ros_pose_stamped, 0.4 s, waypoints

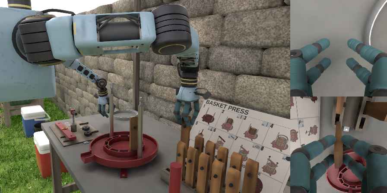R 553 -216 223, 0 0 -100, -99 -16 0, 7, tips 19 -12 131, 19 12 131, -19 12 131, -19 -12 132. L 552 471 65, 25 7 -97, 93 25 26, 26, tips 19 21 131, 19 -21 131, -19 -21 131, -19 21 131. Base. Camera -33 -768 493, 56 80 -22, 82 -57 3
right_pose: {position: {x: 0.5531, y: -0.2159, z: 0.2228}, orientation: {x: -0.761, y: 0.649, z: 0.000, w: 0.000}}
right_gripper: {position: 0.0073}
right_thumb: {thumb_x: 0.0187, thumb_y: -0.0117, thumb_z: 0.1313}
right_index: {index_x: 0.0186, index_y: 0.0118, index_z: 0.1315}
right_middle: {middle_x: -0.0186, middle_y: 0.0119, middle_z: 0.1314}
right_ring: {ring_x: -0.0186, ring_y: -0.0118, ring_z: 0.1315}
left_pose: {position: {x: 0.5524, y: 0.4712, z: 0.0646}, orientation: {x: 0.604, y: 0.787, z: 0.104, w: 0.078}}
left_gripper: {position: 0.0257}
left_thumb: {thumb_x: 0.0186, thumb_y: 0.0209, thumb_z: 0.1308}
left_index: {index_x: 0.0186, index_y: -0.0210, index_z: 0.1313}
left_middle: {middle_x: -0.0186, middle_y: -0.0210, middle_z: 0.1313}
left_ring: {ring_x: -0.0186, ring_y: 0.0211, ring_z: 0.1312}
base: {forward: 0.0000, left: 0.0000, turn_left: 0.000}

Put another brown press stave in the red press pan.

right_pose: {position: {x: 0.5119, y: -0.1221, z: 0.2341}, orientation: {x: -0.974, y: 0.226, z: 0.004, w: -0.012}}
right_gripper: {position: 0.0000}
right_thumb: {thumb_x: 0.0186, thumb_y: -0.0084, thumb_z: 0.1299}
right_index: {index_x: 0.0186, index_y: 0.0062, index_z: 0.1291}
right_middle: {middle_x: -0.0186, middle_y: 0.0060, middle_z: 0.1291}
right_ring: {ring_x: -0.0186, ring_y: -0.0059, ring_z: 0.1291}
left_pose: {position: {x: 0.5528, y: 0.4717, z: 0.0638}, orientation: {x: 0.604, y: 0.787, z: 0.104, w: 0.078}}
left_gripper: {position: 0.0258}
left_thumb: {thumb_x: 0.0186, thumb_y: 0.0202, thumb_z: 0.1305}
left_index: {index_x: 0.0186, index_y: -0.0211, index_z: 0.1316}
left_middle: {middle_x: -0.0186, middle_y: -0.0211, middle_z: 0.1316}
left_ring: {ring_x: -0.0186, ring_y: 0.0212, ring_z: 0.1315}
